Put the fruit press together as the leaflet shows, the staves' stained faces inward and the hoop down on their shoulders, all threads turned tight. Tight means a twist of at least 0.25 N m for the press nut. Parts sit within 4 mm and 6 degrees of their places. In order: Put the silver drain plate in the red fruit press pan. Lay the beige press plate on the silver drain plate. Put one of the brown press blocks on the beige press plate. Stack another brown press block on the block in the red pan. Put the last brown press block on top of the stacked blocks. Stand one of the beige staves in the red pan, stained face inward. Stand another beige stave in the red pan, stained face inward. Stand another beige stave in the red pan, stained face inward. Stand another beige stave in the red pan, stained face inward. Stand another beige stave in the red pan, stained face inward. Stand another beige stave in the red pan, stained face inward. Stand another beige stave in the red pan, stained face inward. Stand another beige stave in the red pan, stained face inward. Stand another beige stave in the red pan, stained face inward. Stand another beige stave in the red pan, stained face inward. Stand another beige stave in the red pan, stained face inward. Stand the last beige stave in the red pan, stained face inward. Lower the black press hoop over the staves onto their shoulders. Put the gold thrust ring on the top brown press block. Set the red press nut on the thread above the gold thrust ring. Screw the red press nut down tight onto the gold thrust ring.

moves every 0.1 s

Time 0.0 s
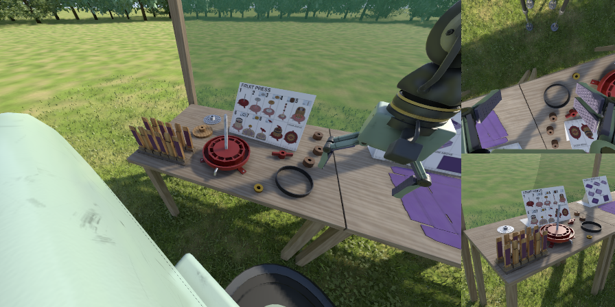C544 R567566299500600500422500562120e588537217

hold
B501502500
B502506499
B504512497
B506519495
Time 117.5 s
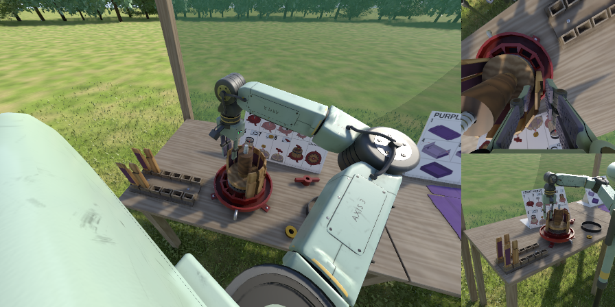C544 R501603357500600501428499570028e574556304

hold
R500493499
R500480499
R497465497
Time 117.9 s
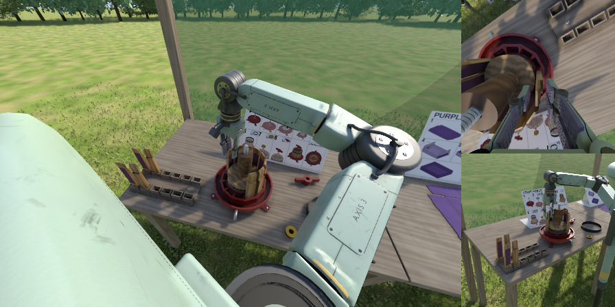C544 R501600356500600501428499570028e573555304

R494454494
R489448490500503500500
R484448486499506500500
R476453482499510500500
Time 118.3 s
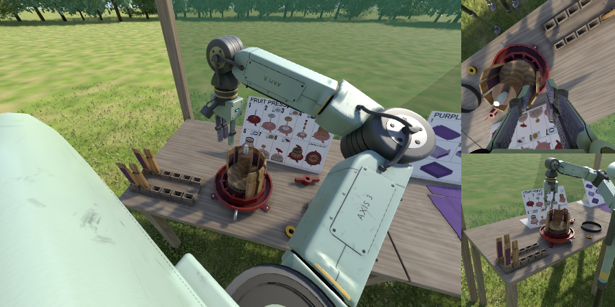C544 R497580353499600501431499573028e569544303

R469459480500513500500
R462466479500515500500
R457473480500515500500e470479509
R452481483500516500500e465488516
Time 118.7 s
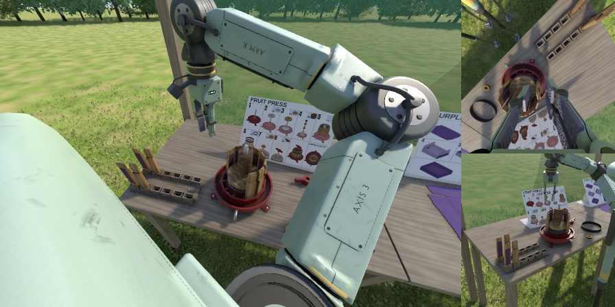C544 R482565344500600501447499585028e558533304

R448488487500516500500e461496522
R446495491500515500500e457499523
R444501496500515500500e454504525
R445508502500516500500e453507523
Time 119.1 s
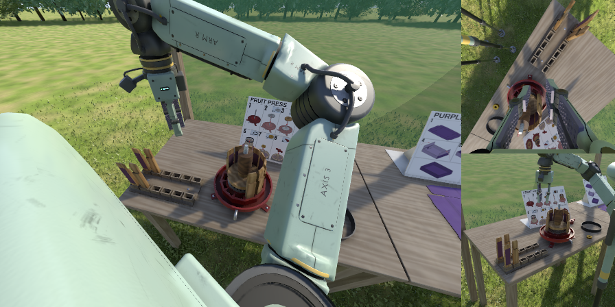C544 R460562340501600501467499594028e541532314

R447512507500516501500e454505518
R448517512500516501500
R450520517500516501500
R454523522500516500500
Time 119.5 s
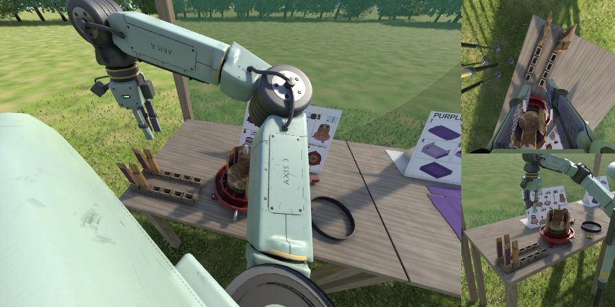C544 R441568344501600500486500599028e521534320

R458526526501515501500
R461530529501515501500
R465534531501516501500
R471538530501515501500
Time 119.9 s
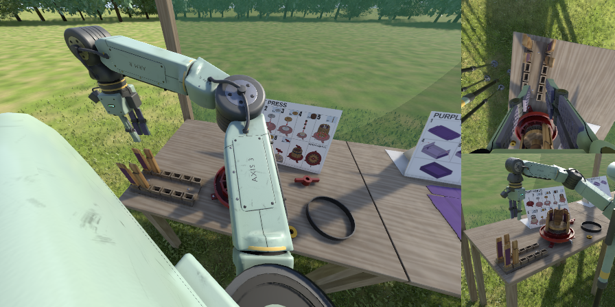C544 R422580356501600499511501599028e503540323

R477542529501512501500
R484544524501508500500
R490546517501505500500
R496542510
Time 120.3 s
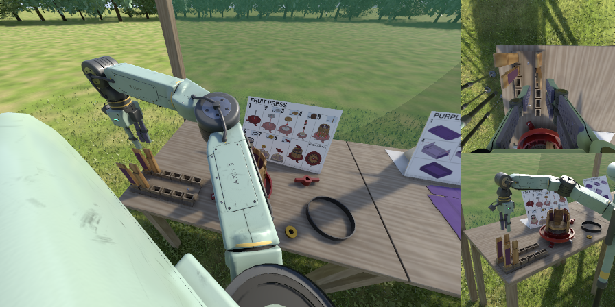C544 R415598365501600500524500597028e494549325

R499536505
R501529502
R501522500
R501514500
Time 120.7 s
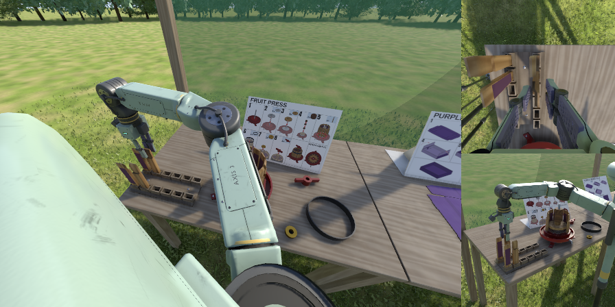C544 R414610366501600500525500597028e496555328

hold
hold
R500500500
hold
R500500500500500500472
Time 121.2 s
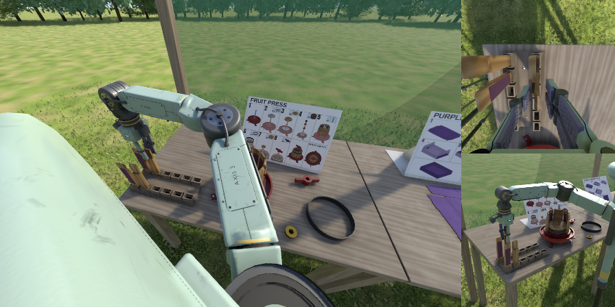C544 R414612366500600500525500597028e496556328

hold
hold
hold
hold
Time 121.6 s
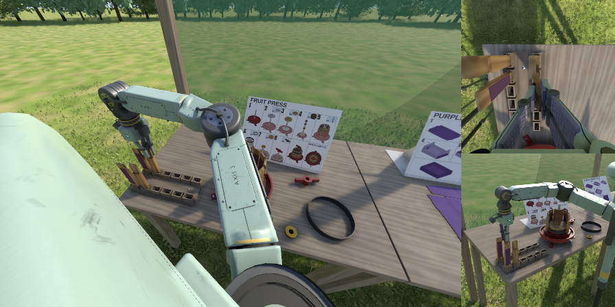C544 R414612366500600500525499597008e496556328

hold
hold
hold
R500494500
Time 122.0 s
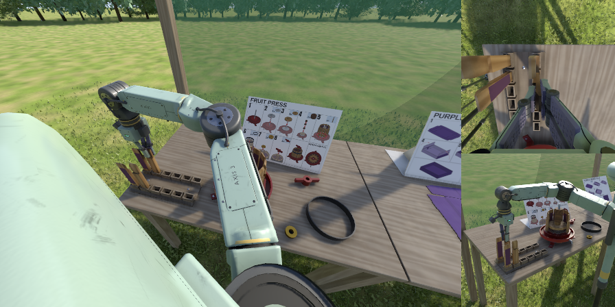C544 R414612366500600500525500597007e496556328

R500482500
R506472498
R516468494
R529470488
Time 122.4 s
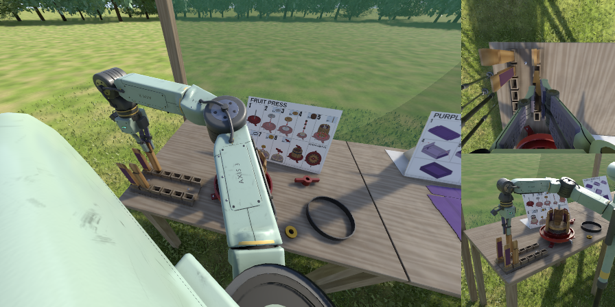C544 R417602365500600501525499597007e499551327

R540473481
R548477475
R550482472
R550486471e553498494
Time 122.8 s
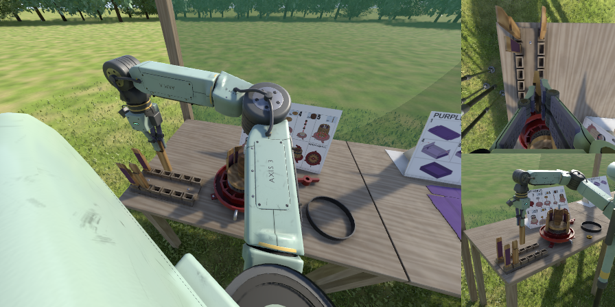C544 R437592354500600502525499597007e519543324

R551488471e554504492
R551490472
R552492471
R552493471
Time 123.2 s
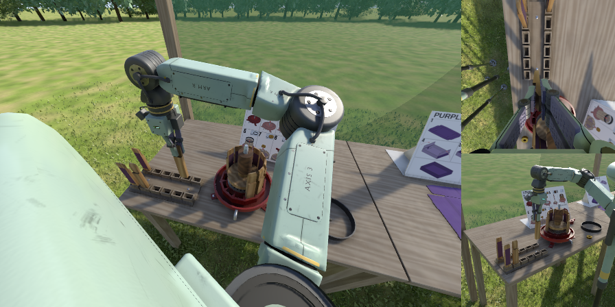C544 R458588342500600501525499597007e541542319

R554495472
R555496474
R555498476
R555500479
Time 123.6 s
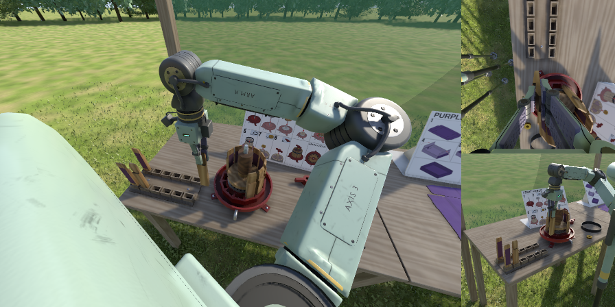C544 R480586332500600501525499597007e562543308

R557502481e548508461
R557506485
R554509489
R545514494
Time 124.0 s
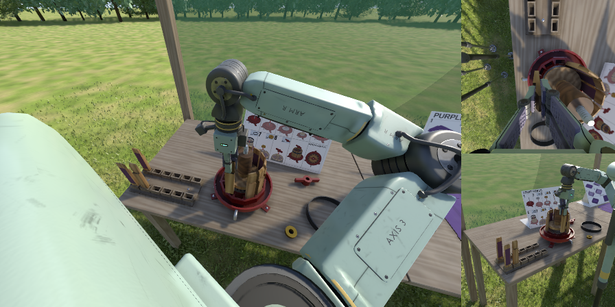C544 R502589326500600501525499597007e581549292

R531517499
R517515501
hold
hold
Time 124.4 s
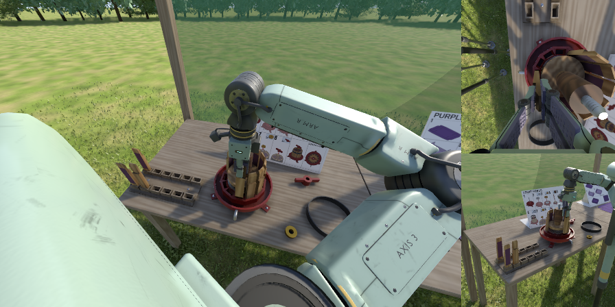C544 R509594326500600500525499597007e587554286

R500499501
hold
R500503501
R500508501
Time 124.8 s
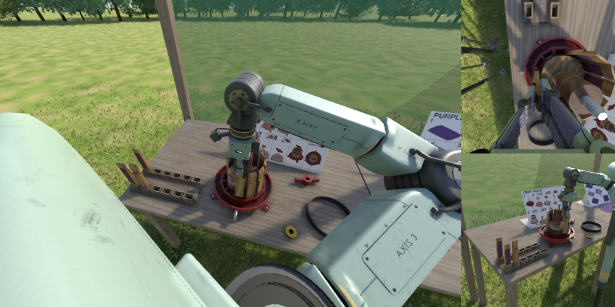C544 R509595327501600500525499597007e587554286

R500513502501500500500
R501517501
R501518500
R500517500
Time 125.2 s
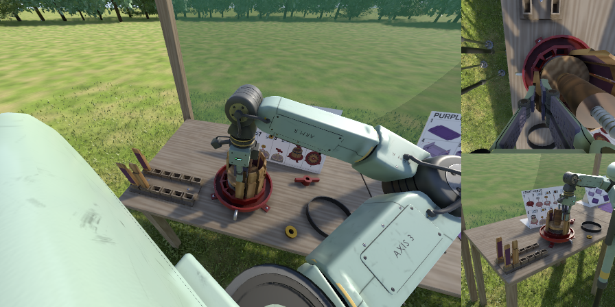C544 R509601327500600501525499597007e588557286

R500513500
hold
hold
hold
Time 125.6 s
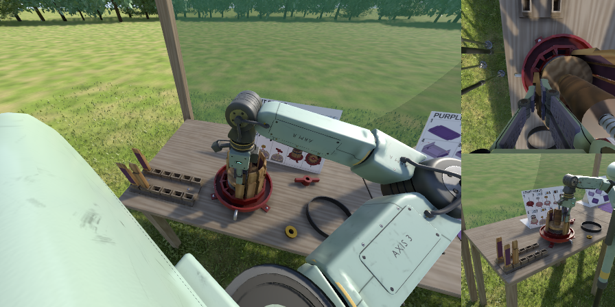C544 R509604327500600501525499597007e588559286

R500501501500500500521
hold
hold
hold
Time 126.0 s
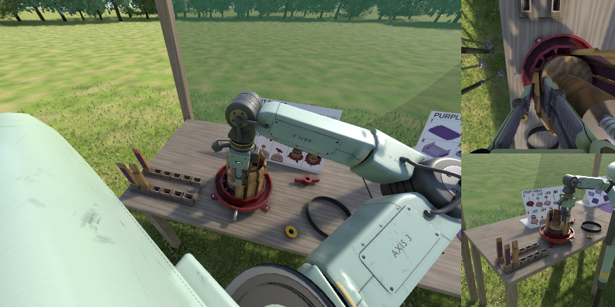C544 R509604327500600501525499597021e588559286

hold
hold
R493498502
R481496506
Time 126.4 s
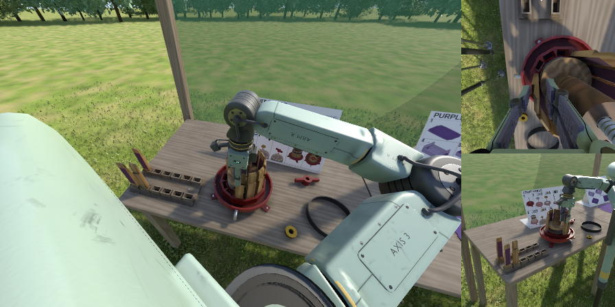C544 R507603328500600501525499597028e587559287

R466494509
R454492511
R446489511
R444487510
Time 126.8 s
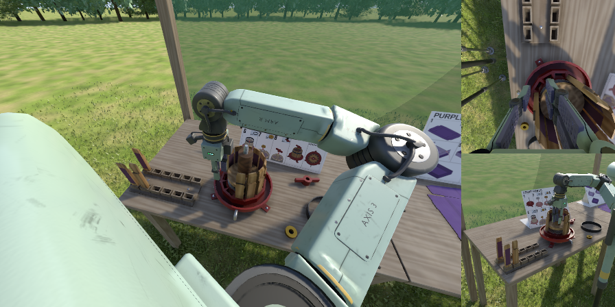C544 R488600332501600501525499597028e575552301

R444486508
R446486507
R445486507500500501500
R445486506
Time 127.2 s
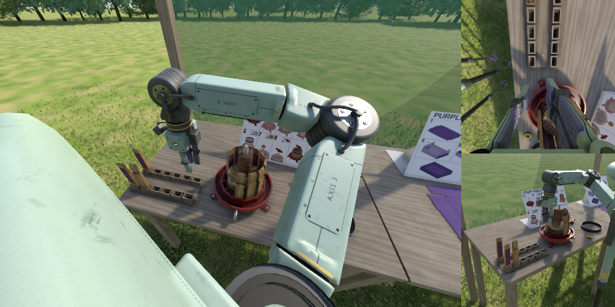C544 R465594335501600500525499597028e555545314

R444486505
R443488505
R444491506
R443494507500500501500
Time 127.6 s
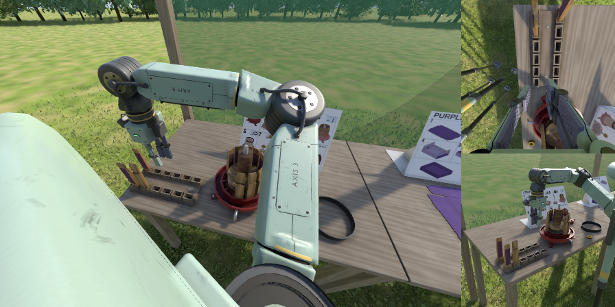C544 R442590337501600500525500597028e533541321

R445498509
R444503510
R445511512
R448520514
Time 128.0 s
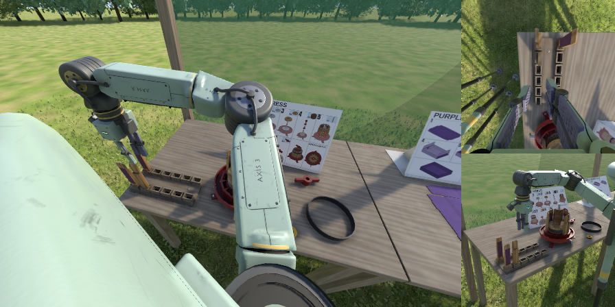C544 R419592342501600500525500597028e510542324

R459527514
R473530511
R486530508
R495530504
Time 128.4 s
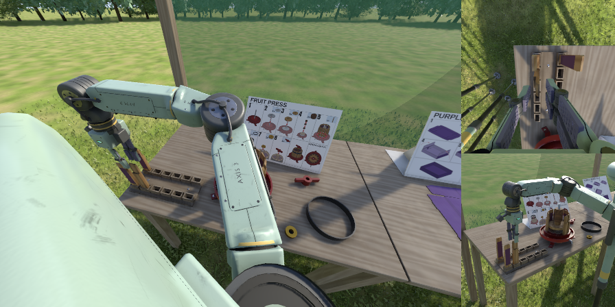C544 R409603345500600500525500597028e497549326

R499528502
R501522501
R501515500
hold
